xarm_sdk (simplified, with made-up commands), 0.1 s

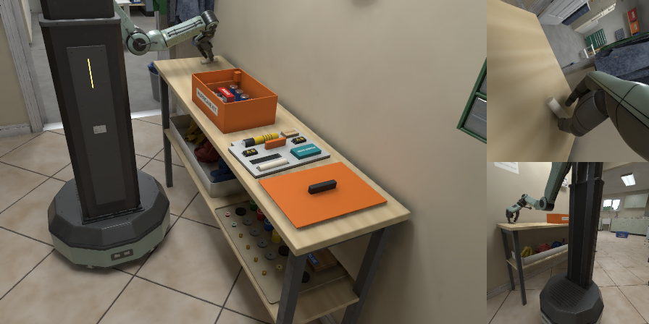R 220 -607 836, 10 -41 -91, 97 23 0, 18, tips 19 30 149, 20 82 150, 8 52 89, -13 48 80. Base. Camera -1601 85 1471, 74 -38 -55, -42 -90 6
arm.set_servo_cartesian([220.4, -607.2, 835.6, 179.9, 25.0, 103.3])
arm.set_gripper_position(134)
arm.move_thumb(19.5, 29.9, 148.5)
arm.move_index(20.2, 82.2, 150.3)
arm.move_middle(8.2, 52.2, 89.4)
arm.move_ring(-13.3, 48.2, 79.7)
base.move(0.0, 0.0, 0.0)

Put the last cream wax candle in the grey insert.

arm.set_servo_cartesian([221.3, -606.8, 821.4, 179.9, 25.1, 103.3])
arm.set_gripper_position(88)
arm.move_thumb(20.5, 35.9, 147.5)
arm.move_index(21.3, 75.2, 148.3)
arm.move_middle(8.2, 52.2, 88.4)
arm.move_ring(-13.4, 48.1, 79.2)
